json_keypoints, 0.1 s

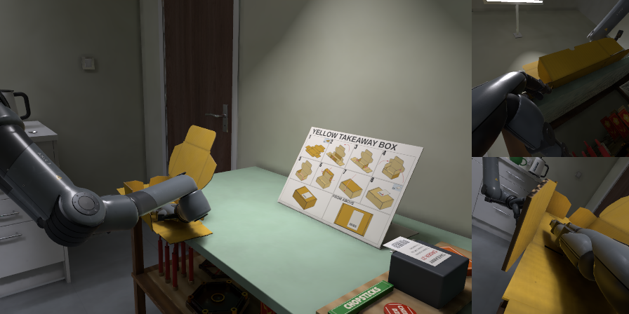R 513 -118 758, -9 38 -92, 17 92 36, 28, tips 58 103 74, 33 143 96, 6 153 101, -22 145 96. L 444 154 730, 67 -59 -45, -34 28 -90, 96, tips 17 13 122, 29 -106 124, 6 -107 125, -18 -107 121. Base. Camera 55 -1101 1261, 58 78 -23, 80 -60 2
{"right": {"points": [524.7, -163.2, 868.1, 509.3, -139.9, 748.9, 517.7, -95.7, 766.3], "thumb": [57.9, 103.0, 73.9], "index": [33.3, 142.5, 96.2], "middle": [5.6, 153.1, 101.3], "ring": [-22.0, 145.3, 95.6]}, "left": {"points": [363.3, 224.7, 783.1, 424.3, 170.4, 677.7, 464.3, 137.7, 781.6], "thumb": [17.0, 12.8, 121.9], "index": [29.0, -105.8, 123.5], "middle": [5.6, -107.0, 124.7], "ring": [-18.0, -106.8, 120.6]}, "base": [0.0, 0.0, 0.000]}

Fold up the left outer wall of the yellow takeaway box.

{"right": {"points": [529.8, -158.4, 851.0, 505.7, -143.6, 732.1, 515.3, -100.2, 744.5], "thumb": [57.3, 103.3, 73.9], "index": [33.0, 142.2, 96.5], "middle": [4.6, 148.9, 106.0], "ring": [-18.1, 115.1, 118.6]}, "left": {"points": [384.4, 232.2, 801.5, 441.0, 174.2, 695.7, 478.3, 137.6, 799.3], "thumb": [17.1, 13.0, 122.5], "index": [28.8, -106.1, 123.7], "middle": [5.6, -107.2, 124.6], "ring": [-17.6, -106.9, 120.6]}}
